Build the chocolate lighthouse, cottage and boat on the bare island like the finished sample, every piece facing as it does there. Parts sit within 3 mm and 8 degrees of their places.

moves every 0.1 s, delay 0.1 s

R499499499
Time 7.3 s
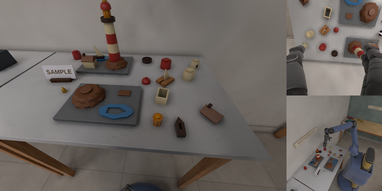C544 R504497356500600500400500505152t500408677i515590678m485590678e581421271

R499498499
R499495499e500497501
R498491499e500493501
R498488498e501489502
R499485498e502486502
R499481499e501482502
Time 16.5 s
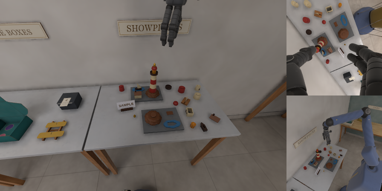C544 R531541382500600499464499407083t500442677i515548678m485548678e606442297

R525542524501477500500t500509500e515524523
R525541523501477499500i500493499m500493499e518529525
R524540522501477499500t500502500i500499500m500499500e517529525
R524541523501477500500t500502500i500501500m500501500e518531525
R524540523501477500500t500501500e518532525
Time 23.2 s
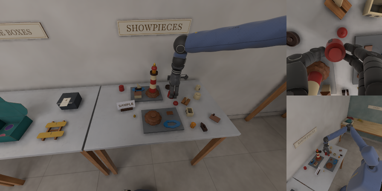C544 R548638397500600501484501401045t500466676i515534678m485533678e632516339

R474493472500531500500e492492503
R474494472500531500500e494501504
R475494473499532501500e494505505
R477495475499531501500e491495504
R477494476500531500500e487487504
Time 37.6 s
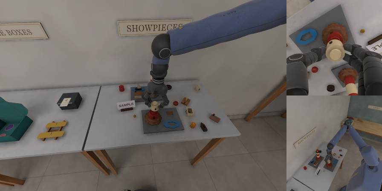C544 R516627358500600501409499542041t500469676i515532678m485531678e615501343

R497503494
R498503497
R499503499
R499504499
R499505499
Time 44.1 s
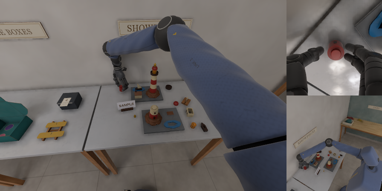C544 R449652435500600500575500434054t500461676i515538678m485538678e524529361

Rt500504500i500496500m500496500
Rt500504500i500496500m500496500
Rt500504500i500496500m500496500
Rt500504500i500496500m500496500
Rt500504500i500496500m500496500
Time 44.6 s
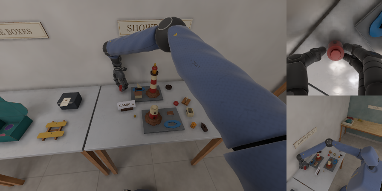C544 R449652435500600500575500434041t500468676i515532678m485532677e524530361

Rt500504500i500496500m500496500
Rt500499500i500501500
Rt500501500i500499500m500500501
Rt500505499i500496499m500498500
Rt500509498i500494499m500496499
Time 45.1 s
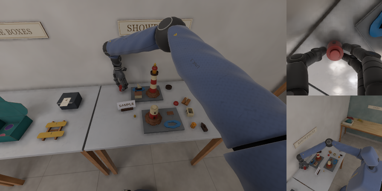C544 R449652435500600500575500434038t500469677i515530678m485530678e524530361

Rt500506498i500495499m500496499
R501494497t500507498i500494499m500495499
R502484495500502500500
R505476492500508500500
R509475486500516500500
R515476481500523500500t500508498i500493498m500494498
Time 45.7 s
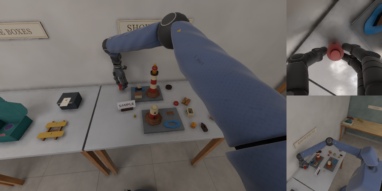C544 R451646433500600500569500428036t500471676i515530678m485529678e531524362

R519475476500528500500
R523474471499531500500t500509498m500493498
R526474466499533500500e541481499
R529475464499532500500e541476496
R531475462499532500500e541471492
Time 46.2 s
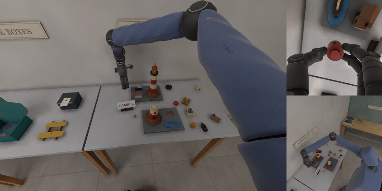C544 R462633418500600501521501402035t500471677i515529678m485529678e555514361

R532478461499531500500e541475491
R533479461499530499500e539474489
R534480461498530500500e540480489
R535482461498530500500e544490490
R536484461498530500500e542487487
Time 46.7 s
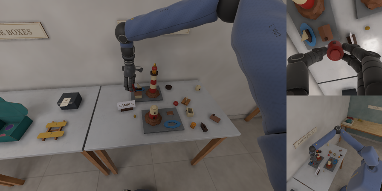C544 R480621398499600501464501407035t500471677i515529678m485529678e579501355

R536485461499530499500e539480483
R536486460499531499500e540487484
R535488462498532500500e542498486
R534491465498533500500e538492483
R532494469499532499500e529486482
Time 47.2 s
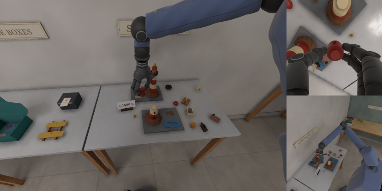C544 R500614378499600501418500442035t500471677i515529678m485529678e601494346

R527496472499532499500e527492485
R523498476499532500500e527502489
R519501481499528500500e523508493
R514504486499522500500e517509496
R508504491499514500500
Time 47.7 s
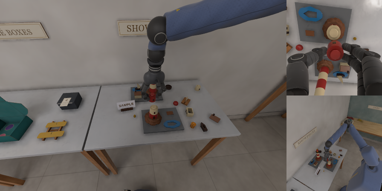C544 R512614366500600501400500491035t500471677i515529678m485529678e612492341

R502501495
R499499498499501499500
hold
hold
R499501493500500500500
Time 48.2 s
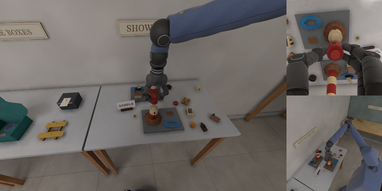C544 R515615363500600500400500504035t500471677i515529678m485529678e614494340

R499503487500501500500
R499503485500502500500
R498503487499502500500
R498503490
R499503494
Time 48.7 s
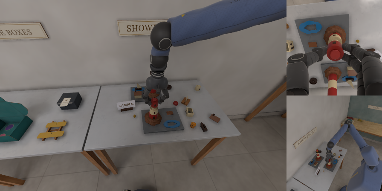C544 R515617358500600499400500506035t500471677i515529678m485529678e615495341

R499503497
R499504498
R499505499
R499505499
R499505500
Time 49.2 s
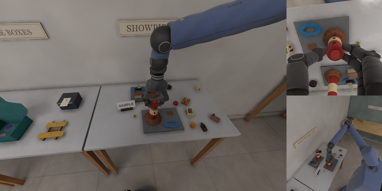C544 R515620357500600499400500506035t500471677i515529678m485529678e615498342

R499504499e501503501
Re502502500
R499501499
hold
hold
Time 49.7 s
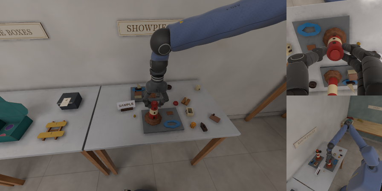C544 R515621357500600499400500506036t500471677i515529678m485529678e615498342

Rt500507498i500495499m500495499
Rt500502500i500498500m500498500
Rt500499500i500501500m500501500
Rt500498500i500502500m500502500
Rt500497500i500503500m500503500
Rt500496500i500504500m500504500
Rt500494500i500505500m500505500
Ri500503500
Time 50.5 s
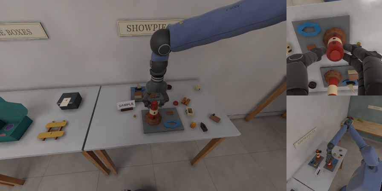C544 R515622357500600499400500506046t500465677i515534678m485534678e615498342

Rt500498500
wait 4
R499498499
R499496499t500498500i500502500m500502500
R499486499
R501475500e506486490
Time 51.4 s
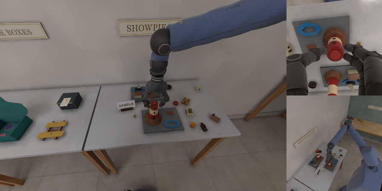C544 R515621357500600499400500506051t500463677i515536678m485536678e615498342

R508468506500499500500e512482484
R517468513500498500500e518485482
R528478522500496500500e520482478
R537491530500495500500e519482477
R540499532500494500500e521494482
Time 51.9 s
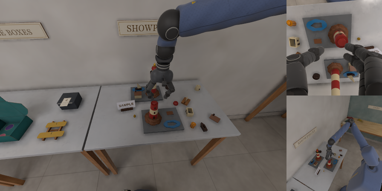C544 R522608363500600499400500503054t500461677i515537678m485538678e621488333

R540502531501495499500e522505488
R540505531501496499500e520508491
R541507531501496499500
R540508531501496499500
R539509530501496499500
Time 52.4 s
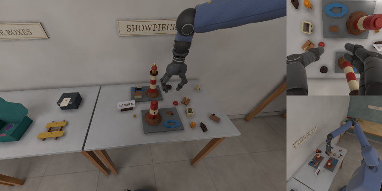C544 R547610382500600499400500493054t500461677i515537678m485538678e634490325

R539510530501496499500
R540511530501497499500
R540512530501497499500
R540512530501496500500
R539513530501496500500
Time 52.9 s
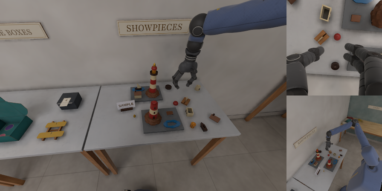C544 R569617399500600499401500486054t500461677i515537678m485538678e640497324

R538513529501497499500
R538514529501497499500
R538514529501496499500e500511506
R539515529501496499500e497511508
R539515529501496499500e499519510
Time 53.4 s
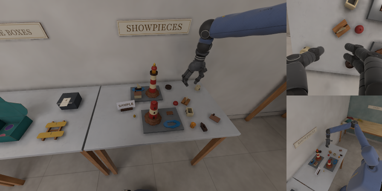C544 R591625416500600499402499479054t500461677i515537678m485538678e641503326

R539516529501496499500
R538517529502496499500e499527513
R536518528502495499500e499531513
R534518526501494499500
R528516521501495499500
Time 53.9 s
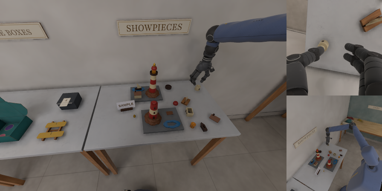C544 R612635432500600499404499470054t500461677i515537678m485538678e640515332

R518513515501496499500
R509507507
hold
hold
hold
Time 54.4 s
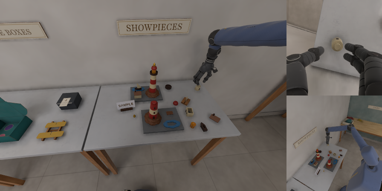C544 R620640437500600499406500466054t500461677i515537678m485538678e639518334

hold
hold
R496505497
R494513496e502516503
R496519496e504525504
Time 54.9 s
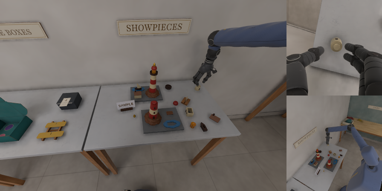C544 R619642437501600500406500466054t500461677i515537678m485538678e639519334

R499522498t500503500i500497500m500497500
R499519499t500503499i500498500m500498500
R498513499t500503500i500497500m500497500
R498505499t500503500
Rt500505499i500496499m500496499
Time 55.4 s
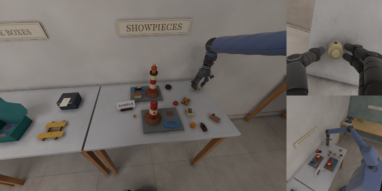C544 R619652437501600500406500466047t500465677i515535678m485535678e640528335

Rt500499500i500499500m500499500
Rt500504500i500495500m500496500
hold
Rt500504500i500496500m500496500
Rt500504500i500496500m500496500
Rt500504500i500496500m500496500
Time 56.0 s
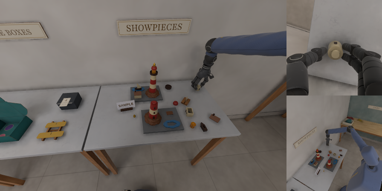C544 R619652437500600500406500466037t500470676i515529678m485530678e640528335

Rt500504500i500495500m500496500
Rt500499500i500501500m500496500
Ri500501500m500496501
Rt500502499i500498499m500501500
Rt500506499i500496499m500500499
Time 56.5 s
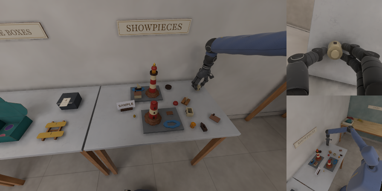C544 R619652437500600500406500466034t500470677i515529678m485525678e640528335

Rt500507499i500495499m500499499
Rm500497499
R497494497i500494499m500496499
R494485495
R485477490500501500500t500505498
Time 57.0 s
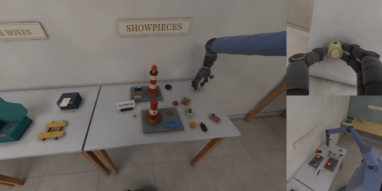C544 R618651436500600500406500466032t500473677i515528678m485526678e641526334

R473473482500503500500
R464474475500504500500t500506498m500496499
R460475473500503501500t500507498i500493498
R459476472500503500500m500495499e502488495
R458477471499503500500t500508498e499488497
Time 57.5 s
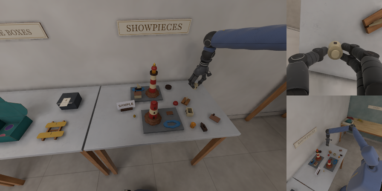C544 R604639427500600501405501470031t500473676i515527678m485526678e645521330

R457477471499503501500e498489498
R457478471499503501500
R458478471e496490500
R457479471499502500500e490478500
R457478471499503500500e487475501
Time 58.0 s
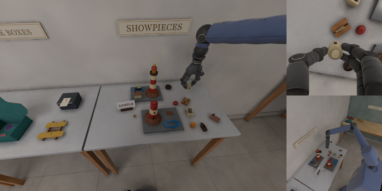C544 R579627410500600501403501475031t500473676i515527678m485525678e643510327

R456478470499503501500e489481501
R457480469499503501500
R458480470e489489504
R457481471499502500500e481476503
R456481471499503500500e479474503
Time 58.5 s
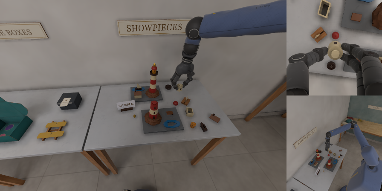C544 R557617394500600501402501480031t500473676i515527678m485525678e636498328

R455480469499503501500e482482504
R457481469499503501500e485489505
R458483470499503501500e483491507
R457484469499503500500e480491509
R456485469500503500500e479491509
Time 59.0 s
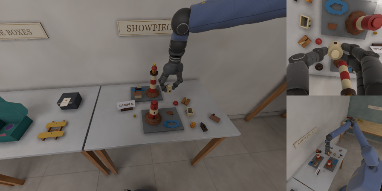C544 R534607378500600500401500486031t500473676i515527678m485525678e625489331

R457488469500504501500e478493509
R462493472499504501500e480496510
R471501479499503501500e484501510
R482504486e490506508
R492502494e497506504
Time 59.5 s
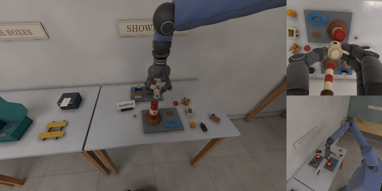C544 R515605364500600501400500492031t500473676i515527678m485525678e615486336

hold
hold
hold
R499501494
R500503489499501500500
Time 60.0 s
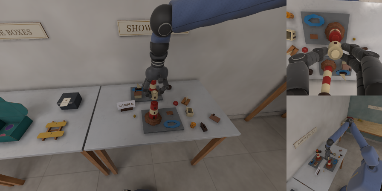C544 R514605363500600500400500492031t500473676i515527678m485525678e614487336

R501503488
R500503489
R499503491
R499503494
R499503497
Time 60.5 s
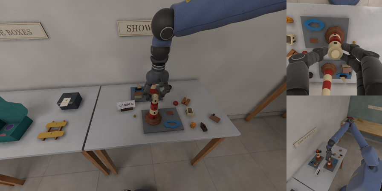C544 R515608358500600499400500493031t500473676i515527678m485525678e616488336

R499503499
R499504499
R499506499
R499506498
R499504499
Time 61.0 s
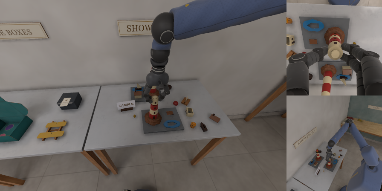C544 R515611357500600499400500493031t500473676i515527678m485525678e616491338

hold
R499501499
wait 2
R499500499
R499499499e499498499
R499499499500496499500
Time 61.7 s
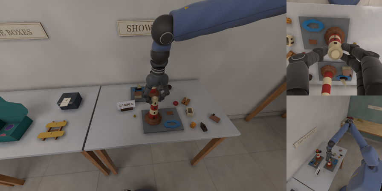C544 R514611357500600499400500493031t500473676i515527678m485525678e615490338

R499499499500492499500
R499500499500494500500
R499501499
hold
hold
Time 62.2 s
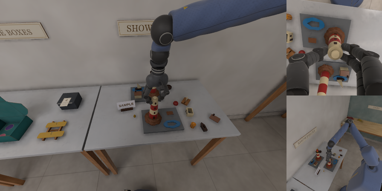C544 R514611357500600499401500486031t500473676i515527678m485525678e615490338

Rt500503499i500496499m500497499
Rt500500501i500499500m500499500
Rt500499500i500502500m500502500
Rt500498500i500503500m500503500
Rt500497499i500504500m500505500
Rt500494500i500505500m500506500
Ri500503500
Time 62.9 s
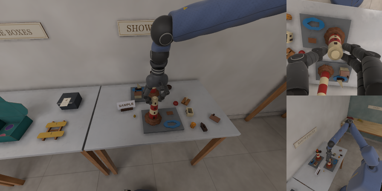C544 R514612357500600499401500486038t500469676i515531678m485529678e615490338

Rt500497500
hold
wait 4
R499498499
R499491499t500491500i500509500m500509500
R499480499t500486500i500514500m500514500
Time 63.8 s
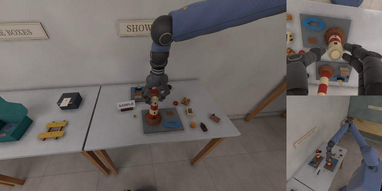C544 R515611357500600499401500486045t500465677i515533678m485533678e615490338

R502470503500499500500
R506463509500497500500e508481483
R514468519500493500500e506474479
R522481531500489499500e505475480
R527495540500487500500e506490489
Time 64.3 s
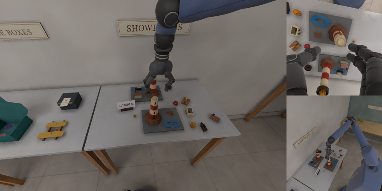C544 R521596366500600499403500475072t500452677i515547678m485546678e618478328

R527506543500487500500e508505498
R527512543501489500500e506511504
R525515541501490499500e503513507
R523517540501491499500e502517511
R521521541501491499500e503524514
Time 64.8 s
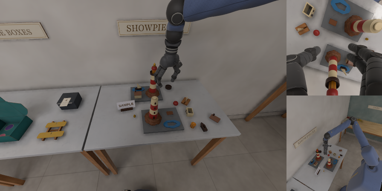C544 R536602389500600498410499456072t500452677i515547678m485546678e620482330

R520524541502491500500e500523515
R519526540501491500500
R518526540501491500500
R516528539502492499500
R515529539502492499500e487520518
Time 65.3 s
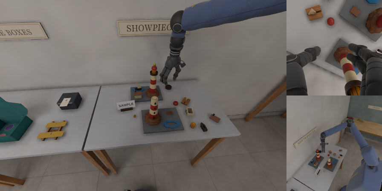C544 R546615410500600498418499442072t500452677i515547678m485546678e619491336

R513531539502491500500e486523519
R512532539501491500500e487531521
R510533538501490500500e489540522
R508535536502489500500e490542521
R506536533502489499500e484537520
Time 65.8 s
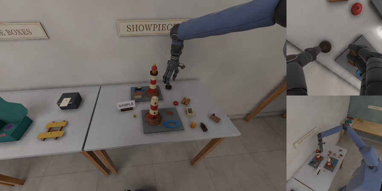C544 R554634434499600499431499427072t500452677i515547678m485546678e611509348

R504533527502490499500e483533518
R501529518501492500500e490534514
R499520509501496500500e497529509
R498509503
hold
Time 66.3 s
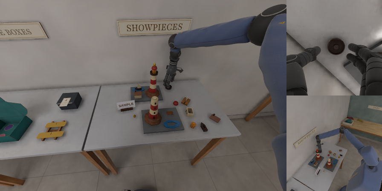C544 R555647443500600499440499420072t500452677i515547678m485546678e606521353

R498498498
hold
R498502498
R497505497
R498509496
